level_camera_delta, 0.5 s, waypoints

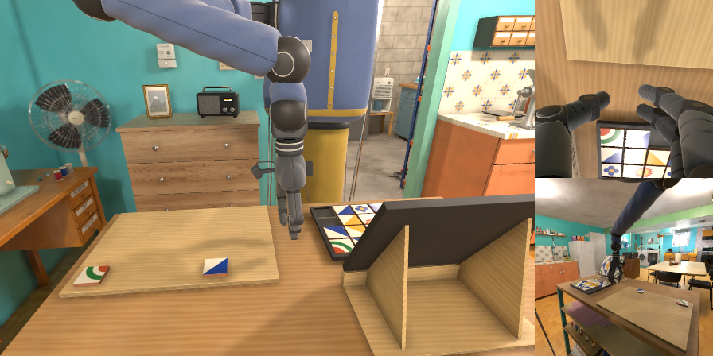R 52 365 586, 4 100 -1, -8 1 100, 38, tips 0 -31 176, 15 29 178, -15 29 178. Camera 1296, -1 39 92, 100 2 0

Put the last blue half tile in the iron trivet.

R337509431500500504501t500500500i500499500m500500500
